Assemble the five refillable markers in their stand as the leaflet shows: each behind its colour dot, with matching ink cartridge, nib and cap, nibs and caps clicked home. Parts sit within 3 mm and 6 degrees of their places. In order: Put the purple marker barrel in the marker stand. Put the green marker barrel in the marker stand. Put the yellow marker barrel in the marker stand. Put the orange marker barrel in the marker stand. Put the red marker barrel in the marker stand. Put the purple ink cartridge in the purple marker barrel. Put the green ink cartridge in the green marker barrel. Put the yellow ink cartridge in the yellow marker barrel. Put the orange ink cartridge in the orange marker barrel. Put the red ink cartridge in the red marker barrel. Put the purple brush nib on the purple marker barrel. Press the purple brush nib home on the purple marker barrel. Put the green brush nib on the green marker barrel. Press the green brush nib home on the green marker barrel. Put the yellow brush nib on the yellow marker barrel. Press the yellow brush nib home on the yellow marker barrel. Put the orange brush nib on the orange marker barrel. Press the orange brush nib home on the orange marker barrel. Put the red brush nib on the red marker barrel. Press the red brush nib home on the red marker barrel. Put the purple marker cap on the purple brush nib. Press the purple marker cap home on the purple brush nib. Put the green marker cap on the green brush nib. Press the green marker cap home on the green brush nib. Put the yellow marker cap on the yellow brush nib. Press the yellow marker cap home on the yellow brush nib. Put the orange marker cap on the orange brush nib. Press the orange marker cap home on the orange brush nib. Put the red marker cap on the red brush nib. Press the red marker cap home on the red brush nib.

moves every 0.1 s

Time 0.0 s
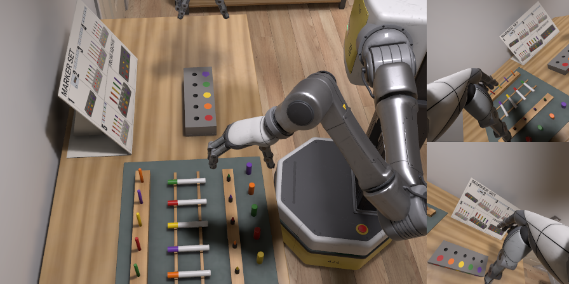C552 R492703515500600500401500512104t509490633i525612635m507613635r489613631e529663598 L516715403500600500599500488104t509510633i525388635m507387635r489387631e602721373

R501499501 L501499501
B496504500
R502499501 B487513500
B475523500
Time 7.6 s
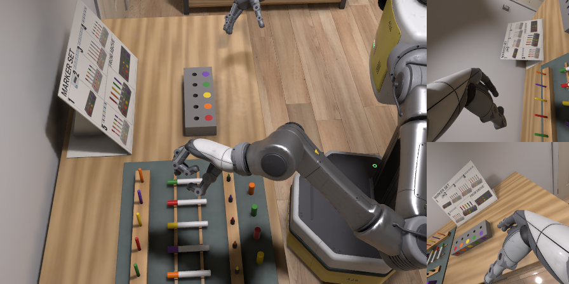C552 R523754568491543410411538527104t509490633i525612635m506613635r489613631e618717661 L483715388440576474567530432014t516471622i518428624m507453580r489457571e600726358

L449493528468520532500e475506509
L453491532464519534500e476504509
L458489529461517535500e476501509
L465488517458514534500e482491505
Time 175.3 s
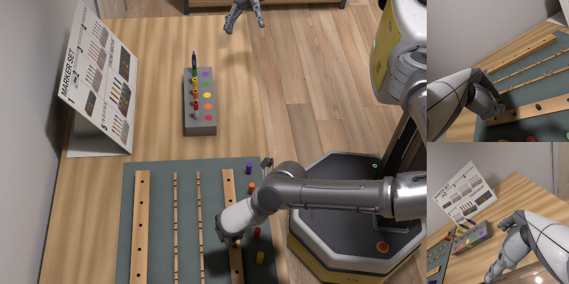C552 R523754568491543410411538527104t509490633i525612635m506613635r489613631e618717661 L510764384499600500595501531000t517461634i517437635m507453572r489455564e606675359

L491488556501508500500
L491488556500508500500
L491487556500508500500
L490487557500508500500e461490516
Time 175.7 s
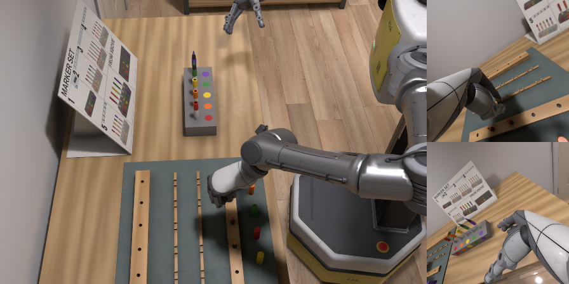C552 R524754568491543410411538527104t509490633i525612635m506613635r489613631e618717661 L505759407499600500598501520000t517461634i517437635m507453572r489455564e593673362

L490488556501508500500e460488519
L490488556501509500500
L491488555500509499500
L491488555500508500500
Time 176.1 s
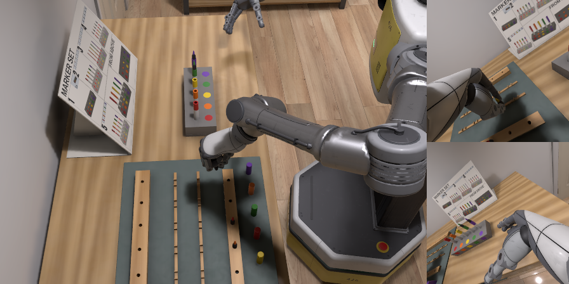C552 R523754568491543410411538527104t509490633i525612635m506613635r489613631e618717661 L501755428500600500600500510000t517461634i517437635m507453572r489455564e577669370

L491488556500508500500e460490530
L491488556501508500500e462489533
L491488556501509500500
L491490555501508501500
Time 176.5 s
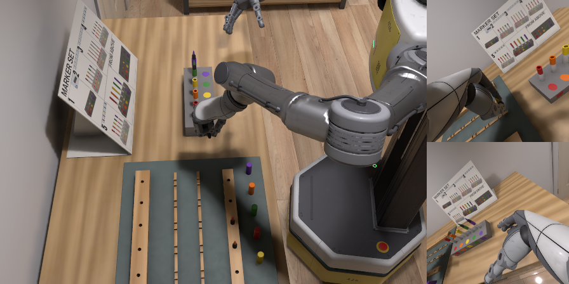C552 R523754568491543410411538527104t509490633i525612635m506613635r489613631e618717661 L496750454500600500600500497000t517461634i517437635m507453572r489455564e562665383

L491492556500508501500
L490494556500508500500
L490495556500509500500e468496543
L491496556501509501500
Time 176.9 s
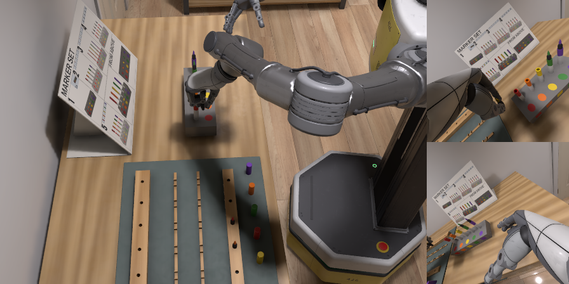C552 R523754568491543410411538527104t509490633i525612635m506613635r489613631e618717661 L491748477501600499599499485000t517461634i517437635m507453572r489455564e548663399

L491497556501508501500
L491499555501508501500
L490501553501508501500
L491503549501507500500
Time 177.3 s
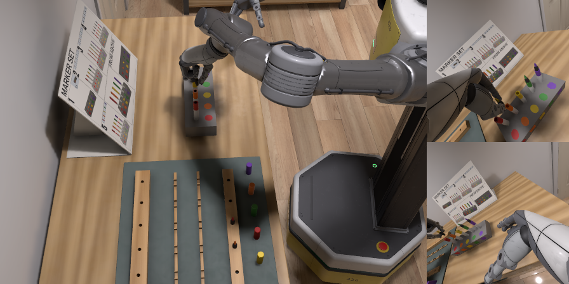C552 R524754568491543410411538527104t509490633i525612635m506613635r489613631e618717661 L486747500500600500596500474000t517461634i517437635m507453572r489455564e537664416

L494508535501505500500e486508532
L497511520501503501500
L499508506
L500503500
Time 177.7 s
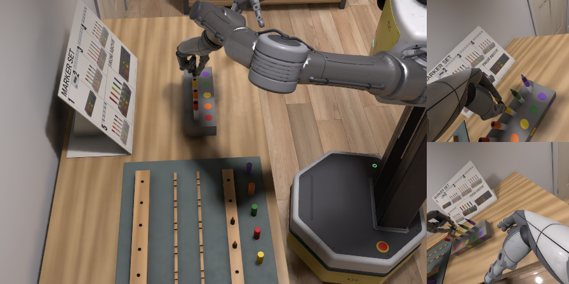C552 R524754568491542410411538527104t509490633i525612635m506613635r489613631e618717661 L484751511500600500595500469000t517461634i517437635m507453572r489455564e533666426

hold
hold
hold
hold
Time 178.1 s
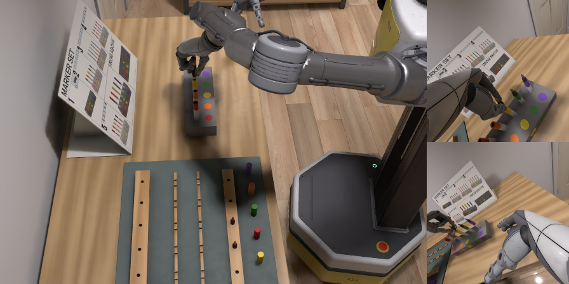C552 R524754568491542410411538527104t509490633i525612635m506613635r489613631e618717661 L484751511500600500595500469000t517461634i517437635m507453572r489455564e533666426

L501499497
L501499496
hold
hold
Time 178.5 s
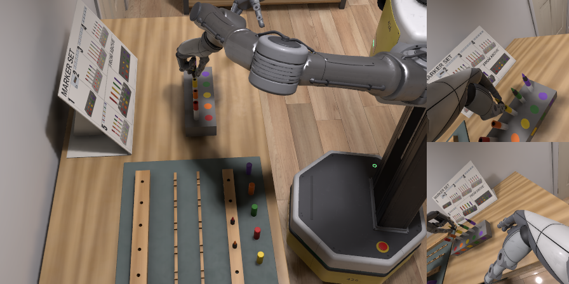C552 R524754568491542410411538527104t509490633i525612635m506613635r489613631e618717661 L484751510500600500595500469000t517461634i517437635m507453572r489455564e533666425

hold
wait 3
L502500498502500502500
L503501497503500504500
L504502496504500505500
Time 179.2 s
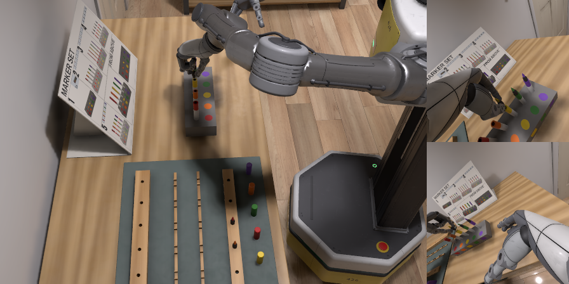C552 R523754568491542410411538527104t509490633i525612635m506613635r489613631e618717661 L484751510497600502595503469000t517461634i517437635m507453572r489455564e533666424

L504502496505500504500
L503503497503500503500
L502505498
L501506499
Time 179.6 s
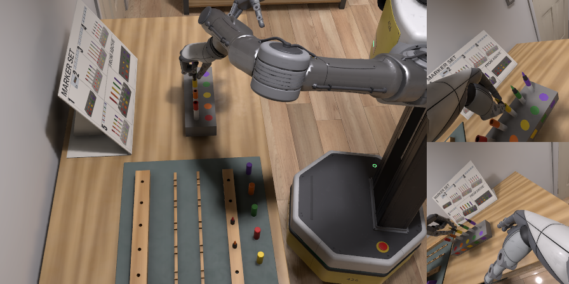C552 R524754568491543410411538527104t509490633i525612635m506613635r489613631e618717661 L485753509493600506595509469000t517461634i517437635m507453572r489455564e533668422

L501505500
L501502499
L501501499
hold
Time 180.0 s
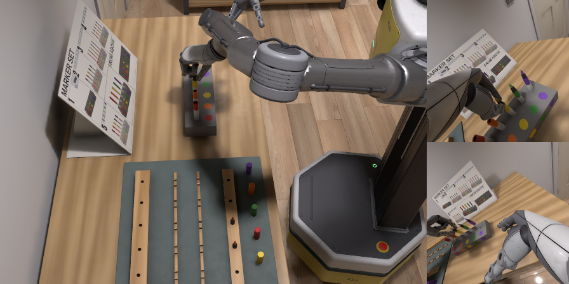C552 R524754568491542410411538527104t509490633i525612635m506613635r489613631e618717661 L485755510493600506595509469000t517461634i517437635m507453572r489455564e533668422

hold
hold
L501500499t502490497i501508498m500499499r500500499
L501501499
Lt500497499i500503499m500501500
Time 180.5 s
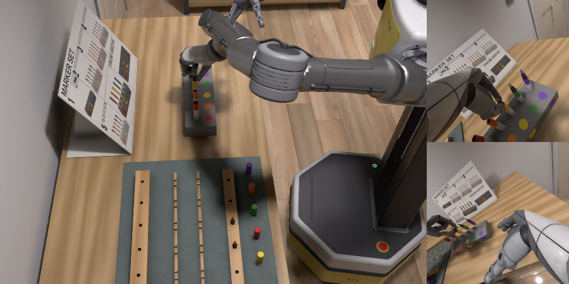C552 R524754568491543410411538527104t509490633i525612635m506613635r489613631e618717661 L485755510493600506595509469000t517460634i517437635m507452572r489455563e533669422

Lt500501500i500500499m500501501r500500501
Lt500502500i500499500
Li500499500
Lt500501500i500499500
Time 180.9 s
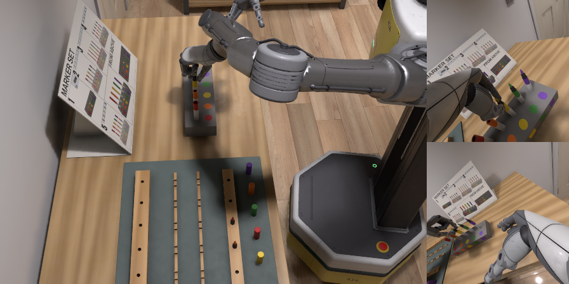C552 R524754568491543410411538527104t509490633i525612635m506613635r489613631e618717661 L485755510493600506595509469002t516462634i517435635m507453573r489455564e533669422

L501499499500500499500t500502500i500499500
L500496499497500496500
L498492500494500494500t500502500i500499500m500500501r500500501
L499492501495500495500t500502500m500501503r500501504
